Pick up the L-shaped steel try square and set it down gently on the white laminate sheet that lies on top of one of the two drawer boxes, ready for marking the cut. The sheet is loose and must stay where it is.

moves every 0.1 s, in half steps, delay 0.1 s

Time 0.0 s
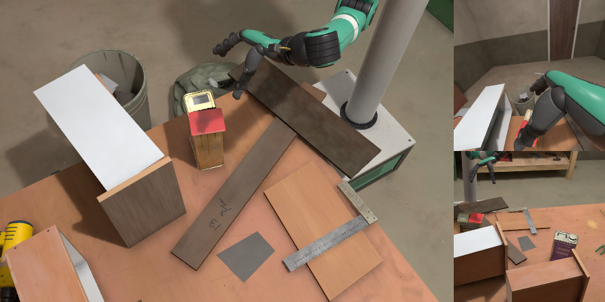C560 R499720432438577484469496595119t521486652i530630654m506630655

hold
Ri499500500m500498500
Ri497500500m500476498
Ri494500500m501446482
Ri493500499m502432454
Rm502449448
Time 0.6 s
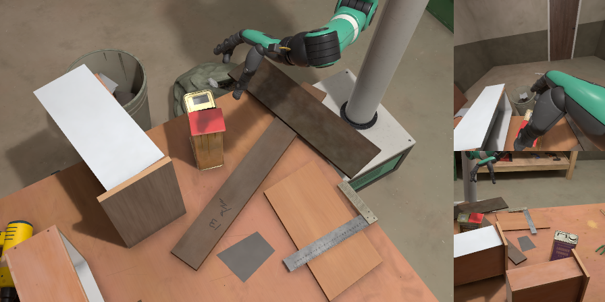C560 R499720432438577484469495595096t521486652i524628653m507577637

Rm502477461
hold
Rm501498492
Ri499499500m500500494
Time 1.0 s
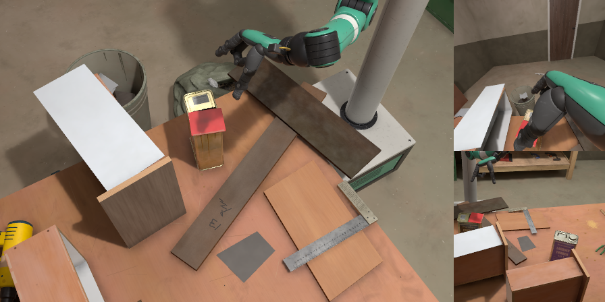C560 R499720432438577484469495595083t521486652i522625654m509554597

R508506497501498498500t500506501i499494500
R522518493501494494500t500511501i499489500
R538532488501488489500t500513501i500491499
R551546484503482486500t500513500
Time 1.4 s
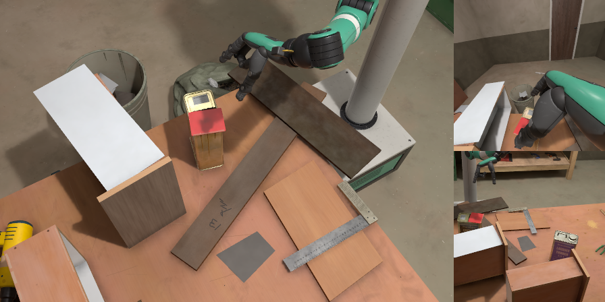C560 R505725430444580480463496593065t522498653i521612655m508555593

R562554481504476484500t500512500i500495499
R567558479502470483500t500513500i500490500
R569556480501468485500t500513500i500487500
R567556481502466488500t500512500i500488500
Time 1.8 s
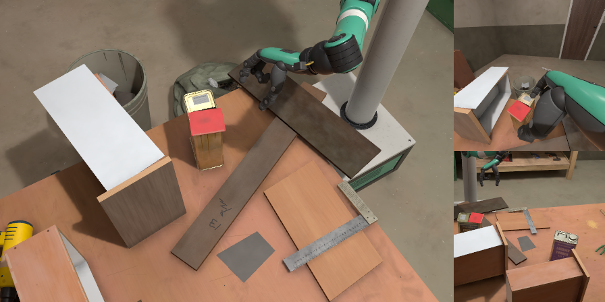C560 R519737426456586473446498584047t522511653i521603655m508555593

R562554481501466489500t500510500i501488500
R560552484498466490500t500509500i500495500
R558550485498466490500t500508500i500495500
R556548484496464491500t500502500i500497500
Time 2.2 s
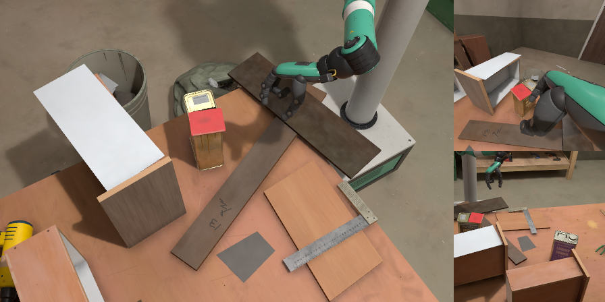C560 R533748421470588464426502567031t522523653i522593655m508555593

R554548483495464493500t500502500
R553548485494466495500t500501500i500496500
R551550484496466495500t500509499i501491499m500500497
R550550486496464495500t500502500i500498500m500499500
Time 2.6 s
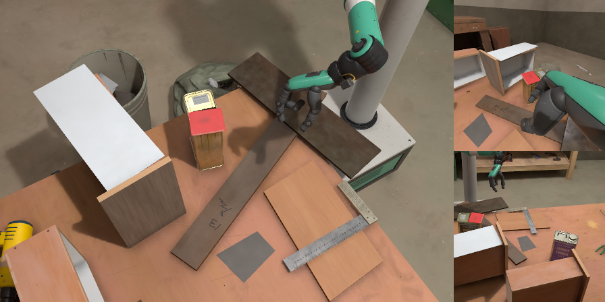C560 R545759418483588456411506546025t522526653i522588655m508555592

R551550484497464494500i500502500m500500501
R551548484497464494500t500497500
R549550483496464495500t500498500
R549552483496464495500
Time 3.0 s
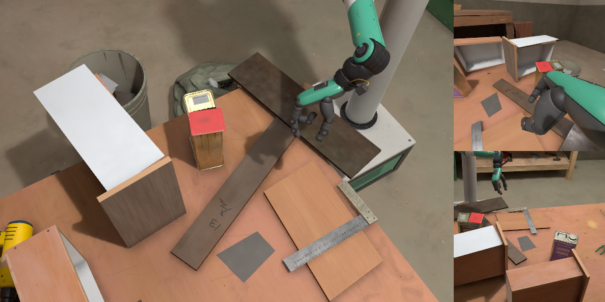C560 R557771414499588452403510520026t521526653i522590655m508554593

R552554482496464498500
R552554482496466498500
R554556483496466498500
R555560481496464500500
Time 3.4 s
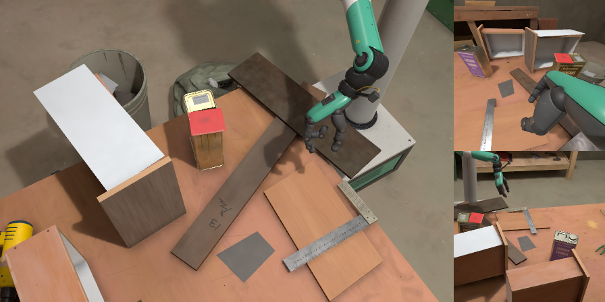C560 R570783410512587452401511494026t521526653i522590655m508555593

R559564479496464503500
R563568479495464504500
R566572478494466503500
R567574476493470505500
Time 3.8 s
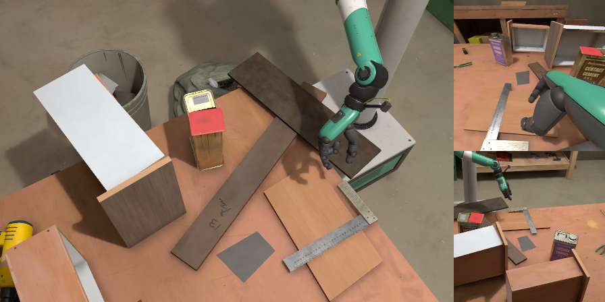C560 R586800405522586454406506465026t521526653i522590655m508555593

R567576476495472506500
R563580479495474506500
R555576481495482504500
R544570485497490501500
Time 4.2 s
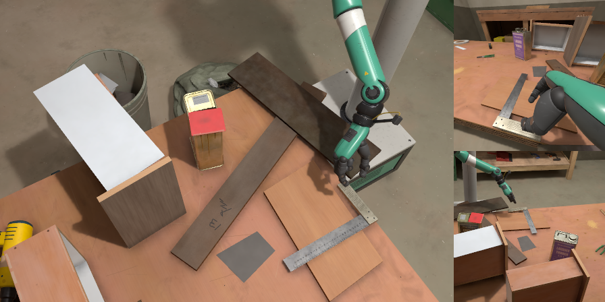C560 R598816401525585454412500452026t521526653i522590655m508555593

R531556489
R522538493
R511520497
R504508497
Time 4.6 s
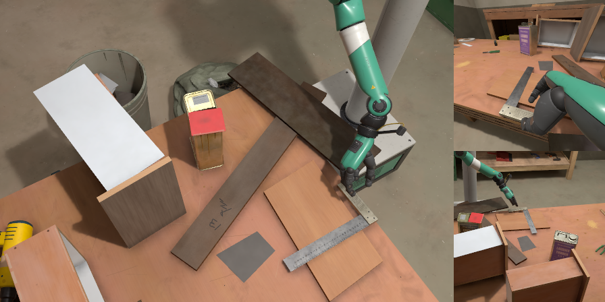C560 R603825399526585454413500450026t521526653i522590655m508555593

R500502500
hold
hold
R501502498
R501510489
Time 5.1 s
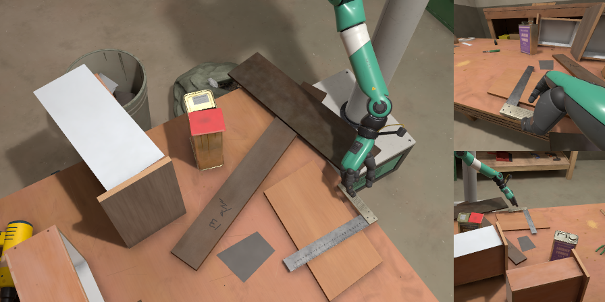C560 R603826399526585455413500450026t521526653i522590655m508555593

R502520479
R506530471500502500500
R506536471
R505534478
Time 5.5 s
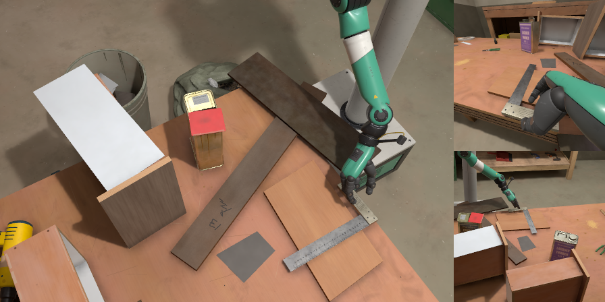C560 R604833393526585454413500451026t521526653i522590655m508555593

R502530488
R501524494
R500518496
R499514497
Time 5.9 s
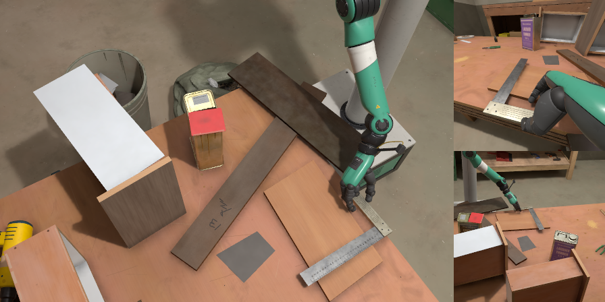C560 R604837392526585454413500451026t521526653i522590655m508555593

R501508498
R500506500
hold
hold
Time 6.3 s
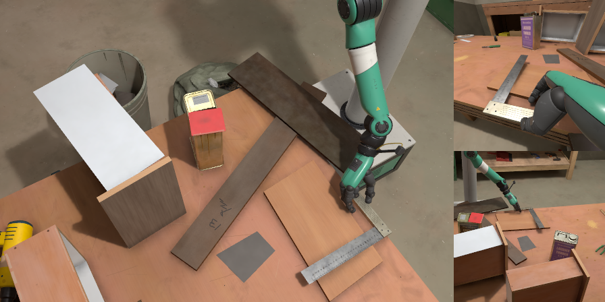C560 R604838391527585454413501451026t522526653i522590655m508555593

R500490500t498499501
R503474499
R511464488
R520460474500498500500t500501500
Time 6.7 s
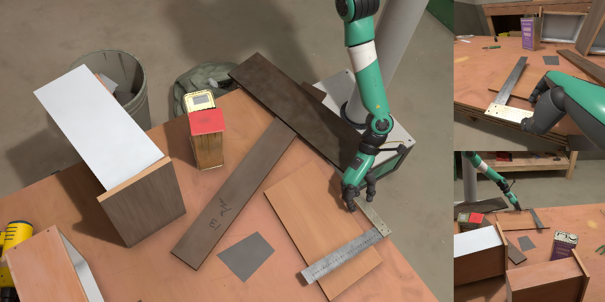C560 R606832389526585454413500451027t521525654i522590655m508555593

R530472464
R534486461500498500500
R528494467
R518498478500498500500
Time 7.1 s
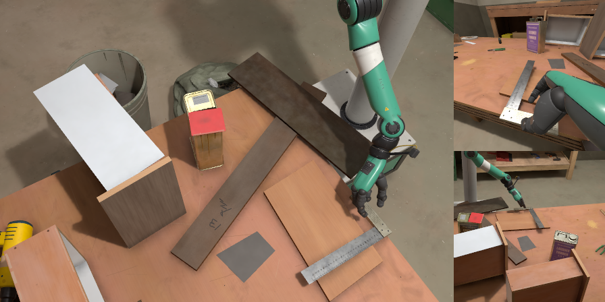C560 R612829382527585455414501450027t521526654i522590655m508555593

R510498489
R504498497
R500500500
hold
hold
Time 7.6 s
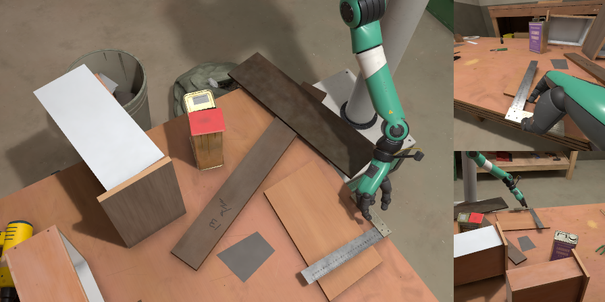C560 R613829381527585455414501449026t521526654i522590655m508555593

R502512501500500509500
R504526500498500517500
R507532499499500520500
R506532501500500518500
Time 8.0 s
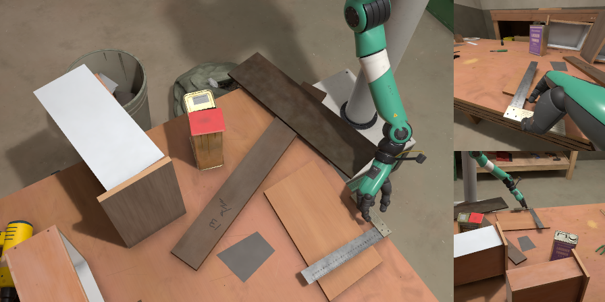C560 R614834381518587454414491449026t521526654i522590655m508555593

R504528500
R503524499501500503500
R500518500
R500512500
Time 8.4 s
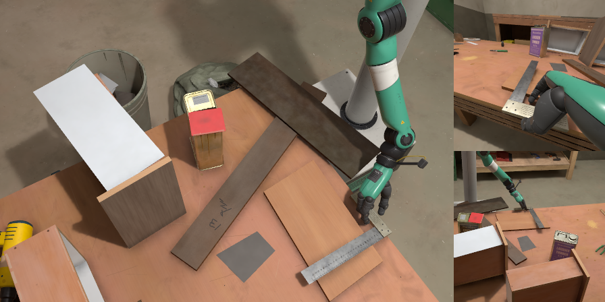C560 R614839381514587454415487449026t521526654i522590655m508555593

hold
R501502498
hold
hold
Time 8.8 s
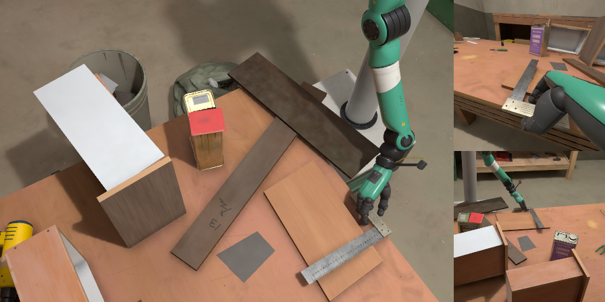C560 R614840381514588454415487449026t521526654i522590655m508555593

Rt501504500i500498500
Rt501510499i501492500
Rt500512499i501489500
Rt500505500i501490500
Rt500505499i500496499m500500499
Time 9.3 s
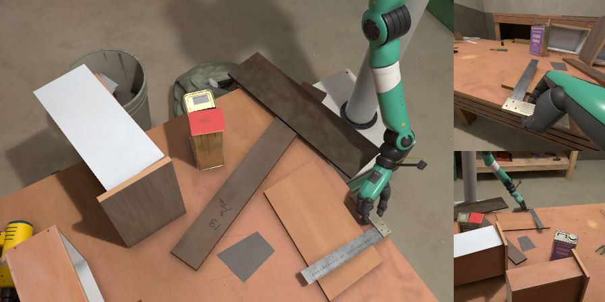C560 R614840381514588454415487449018t521532654i523584655m508554593

Rt502516495i502486495m500499496
Rt503526492i504477492
Rt503526492i504476492m500500496
Rt503527492i504474492m500500496
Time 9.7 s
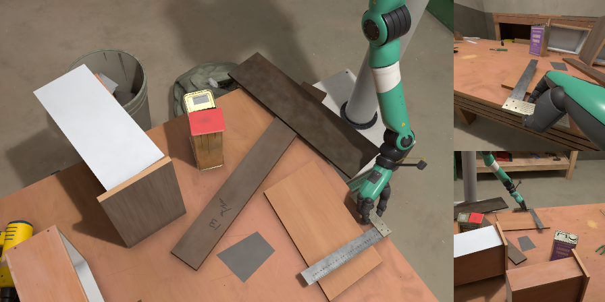C560 R614841381514588454415487449015t522534653i523584654m508554589

Rm500500496
Rm500500496
Rm500500496
hold
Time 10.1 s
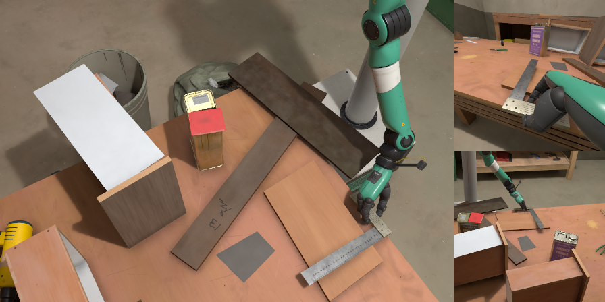C560 R614841381514588454415487449015t522534653i523584654m509554584

R500496500m500500496
R500484500
R500470500
R498448499m500501498
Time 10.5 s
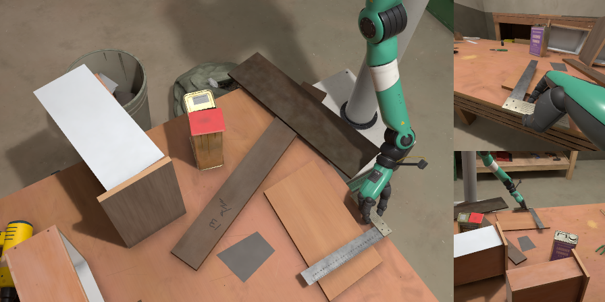C560 R614836381515588455415488449015t522534653i523584654m509554580

R497426501
R492408503498504499500
R487396500498510499500
R476392499498512499500
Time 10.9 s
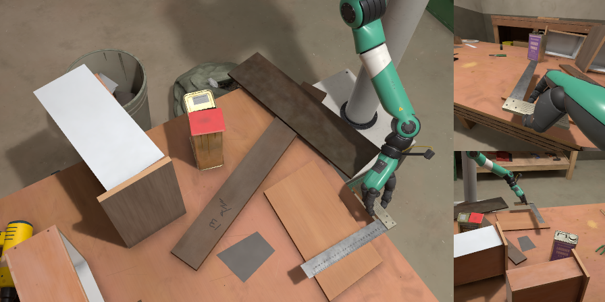C560 R612815382513588454412489453015t522534653i523584654m509555579

R467394499496512500500
R462396500496514500500
R457398500498516499500
R454400501498516499500
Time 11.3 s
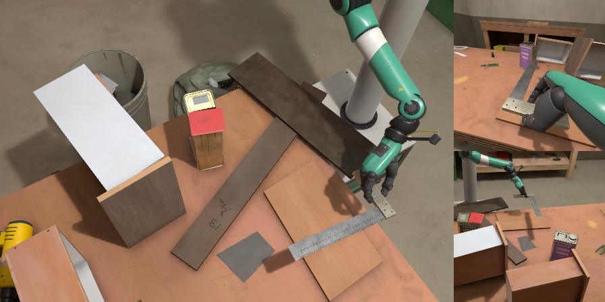C560 R604795382510588453408490461015t522534653i523584654m509555579

R455400499498518499500
R454398501498518499500
R453400500498520499500
R445404501497522501500
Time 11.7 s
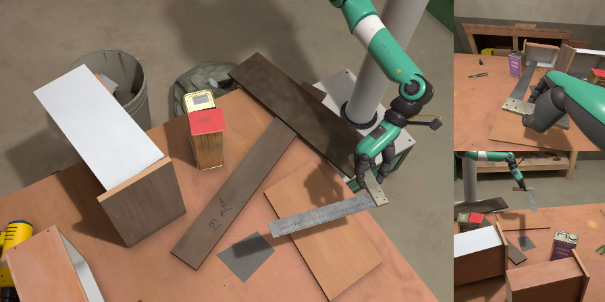C560 R593773383506587452404492474015t522534653i523584654m509555579

R438410502497522501500
R427418502498522499500
R419424503498522499500
R414432505498524499500
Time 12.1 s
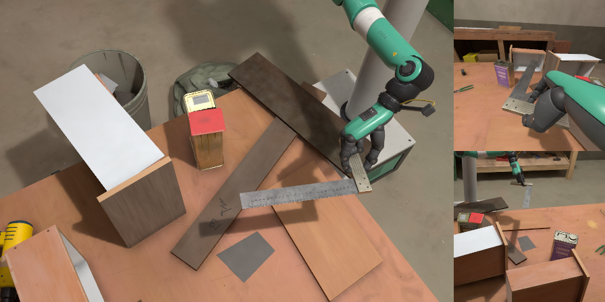C560 R578755384501587451401494489015t522534653i523584654m509555579

R407440506498526499500
R401450505498526499500
R398456505499526502500
R395464506499526502500
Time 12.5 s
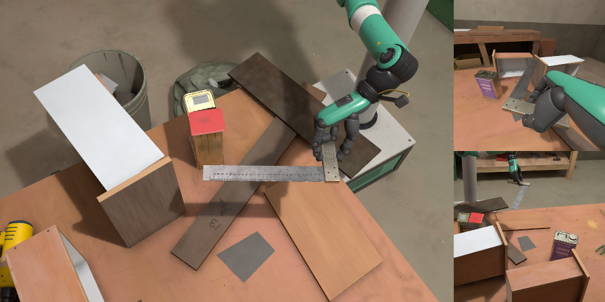C560 R554743386493587451400497509015t522534653i523584654m509555579

R393470507500528500500
R390476508498528499500
R391482506498528499500
R390486508500528500500
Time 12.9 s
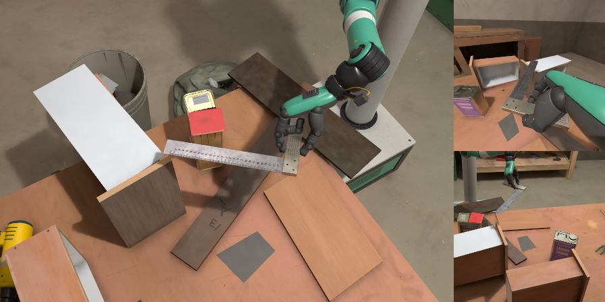C560 R533739387488587452403501526015t522534653i523584654m509555579

R390488508500528500500
R390492508500528500500
R388496507499528502500
R388498507499526502500
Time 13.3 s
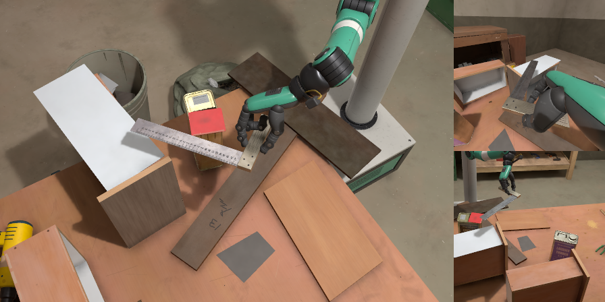C560 R509738389481587455410503544015t522534653i523584655m509555579

R388498507500526500500
R387498509500526500500
R387498509502524501500
R389498510502522501500
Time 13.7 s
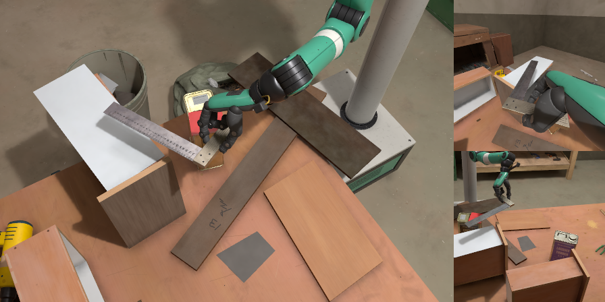C560 R484739391475588459420505559015t522534653i523584655m509555579

R387496509500520500500
R387496509500520500500
R387498509500520500500
R387502509499518502500
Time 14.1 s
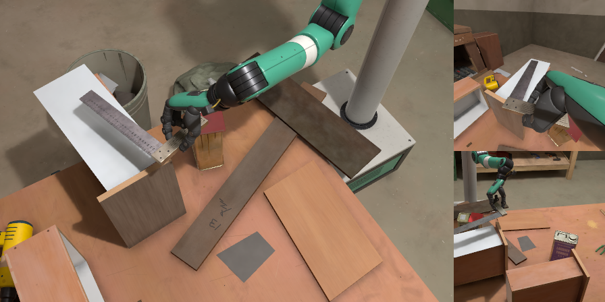C560 R460739393472589463429507570015t522534653i523584655m509555579

R389504510501516503500
R391510511502514501500
R392516509499512502500
R403522508
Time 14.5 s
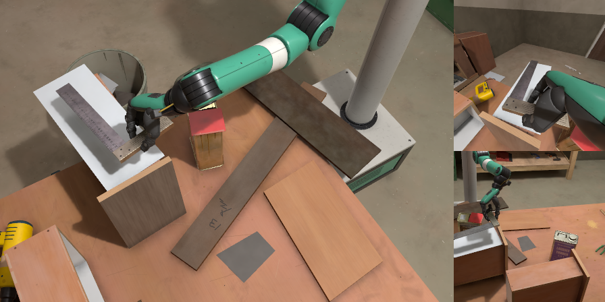C560 R433743395469589466437508577015t522534653i523584655m509555579

R419524508501504503500
R443522506
R462516503
R481506501
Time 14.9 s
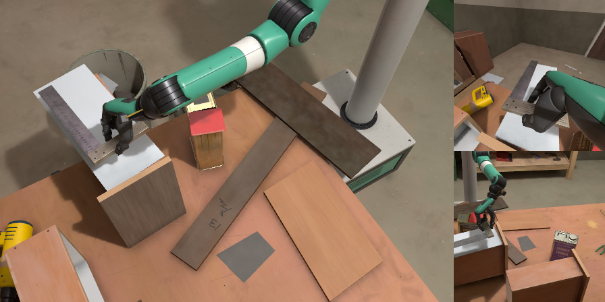C560 R423748396469589467437507578015t522534653i523584655m509555579

R493498501
hold
hold
hold
hold
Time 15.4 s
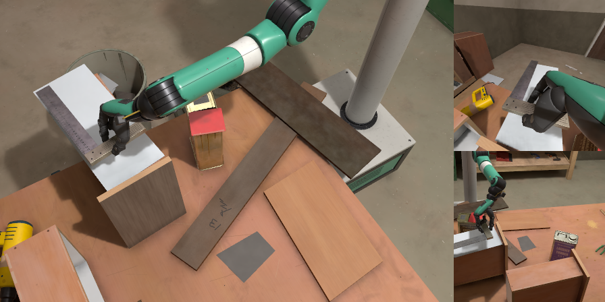C560 R422748396468589467438507578015t522534653i523584655m509555579

R500514500
R500530500
R502540501
R502540501502502501500
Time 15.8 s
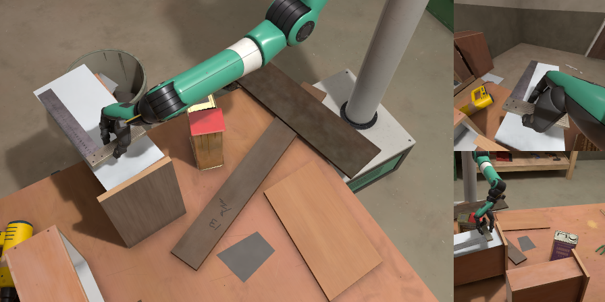C560 R422755396468589467438507578015t522534653i523584655m509555579

R504536502
R503528499
R502522501
R500514500
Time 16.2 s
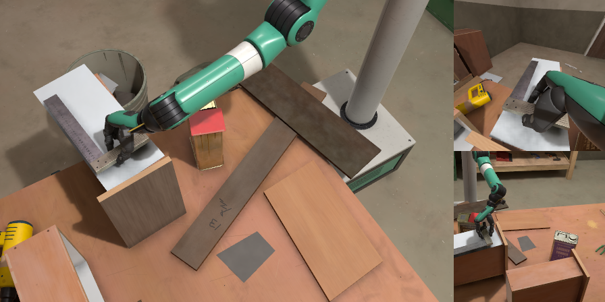C560 R422761396468589467438506578015t522534653i523584655m509555579

R500508500
R500506500
R500504500
R500504500
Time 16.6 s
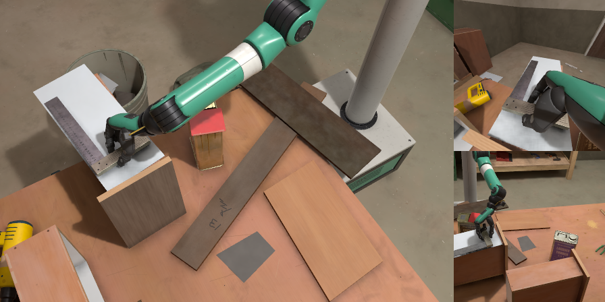C560 R422764396468589467438506578015t522534653i523584655m509555579

Rt501526492i504473491m500501499
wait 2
R502502501500500500500t501513497i502486497
Rt501500500i501500500m500499501
Rt500499500i500501500
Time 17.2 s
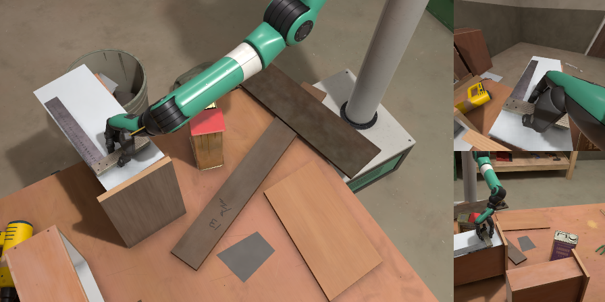C560 R422764396468589467438507578016t522534653i523585655m509556578

Rt500498500i500501500
Rt499498500i499501500
Rt500497500i500502500
Rt499495500i499504500
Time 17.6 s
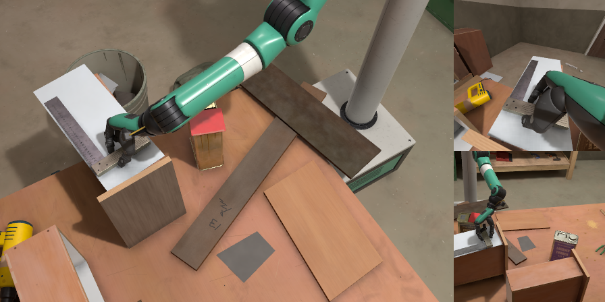C560 R422764396468589467438506578019t522532653i522587655m509555579

Ri499504499
Rt499495500
hold
R500494500t500493500i500502500m500499505
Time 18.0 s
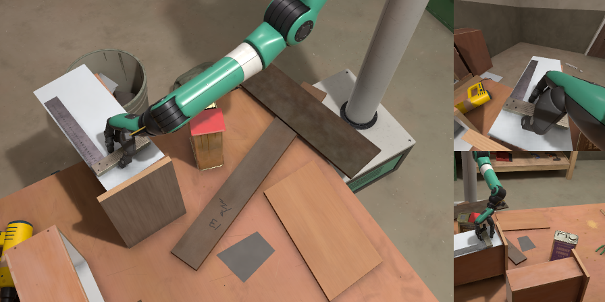C560 R422764396468589467438506578025t522528653i522591654m509555579

R500478500t499492500i500500501m500500507
R503458504t500492500i500504500m500501509
R509444509t500496500i500504500m500500508
R516436517t500496501i499506500m500500506
